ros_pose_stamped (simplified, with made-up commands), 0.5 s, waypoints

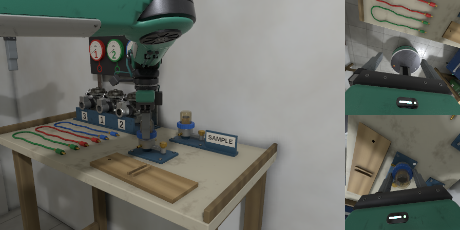R 728 -160 68, -1 0 -100, 84 55 -1, 56. L 511 156 253, -1 -1 -100, 0 -100 1, 110. Camera 139 -613 296, 82 51 -24, 53 -85 0
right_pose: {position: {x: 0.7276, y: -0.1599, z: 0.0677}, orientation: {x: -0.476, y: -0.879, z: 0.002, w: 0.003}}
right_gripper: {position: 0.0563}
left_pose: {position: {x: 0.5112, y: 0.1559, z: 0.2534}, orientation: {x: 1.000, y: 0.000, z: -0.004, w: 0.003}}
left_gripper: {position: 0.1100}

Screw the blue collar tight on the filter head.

right_pose: {position: {x: 0.7275, y: -0.1595, z: 0.0667}, orientation: {x: -0.862, y: -0.506, z: 0.005, w: 0.001}}
right_gripper: {position: 0.0464}
left_pose: {position: {x: 0.5114, y: 0.1561, z: 0.2531}, orientation: {x: 1.000, y: 0.000, z: -0.004, w: 0.003}}
